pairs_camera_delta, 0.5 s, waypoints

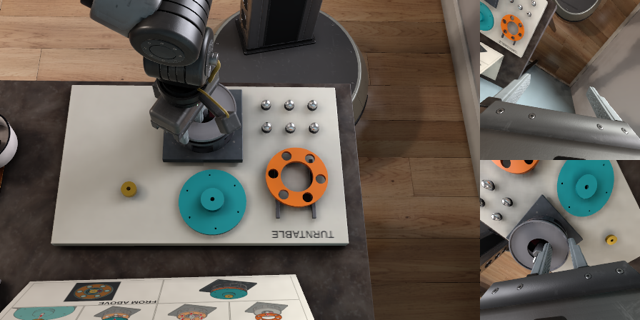R -81 -54 795, -4 37 93, -50 80 -34, 33. L 365 -109 553, -4 37 93, 92 -34 17, 110. Camera 1564, 3 -37 -93

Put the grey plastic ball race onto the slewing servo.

R: position x=-1 y=+3 z=+8 grip=-32 | L: position x=+0 y=+0 z=+0
